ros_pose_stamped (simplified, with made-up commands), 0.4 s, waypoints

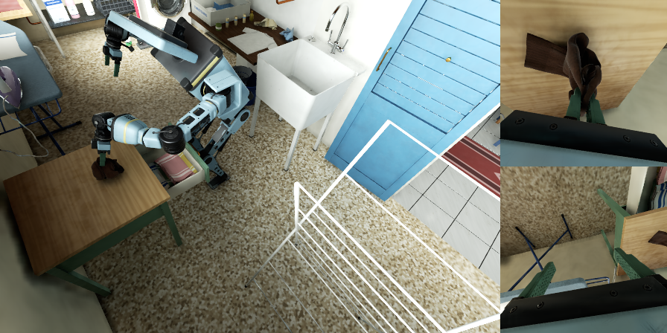R 406 -316 962, 41 0 -91, 0 100 0, 110. L 676 149 828, 45 20 -87, 17 94 30, 11. Base. Camera 645 1052 1806, -43 -40 -81, -77 62 10
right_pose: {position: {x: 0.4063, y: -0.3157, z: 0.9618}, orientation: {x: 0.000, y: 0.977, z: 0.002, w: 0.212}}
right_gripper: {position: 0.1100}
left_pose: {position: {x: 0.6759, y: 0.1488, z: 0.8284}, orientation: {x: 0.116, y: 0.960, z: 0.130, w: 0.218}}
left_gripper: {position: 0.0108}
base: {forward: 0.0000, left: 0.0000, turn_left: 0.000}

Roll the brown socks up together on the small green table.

right_pose: {position: {x: 0.4064, y: -0.3157, z: 0.9618}, orientation: {x: 0.000, y: 0.977, z: 0.002, w: 0.212}}
left_pose: {position: {x: 0.6782, y: 0.1585, z: 0.8162}, orientation: {x: 0.116, y: 0.956, z: 0.167, w: 0.210}}
left_gripper: {position: 0.0081}
base: {forward: 0.0000, left: -0.0001, turn_left: 0.000}
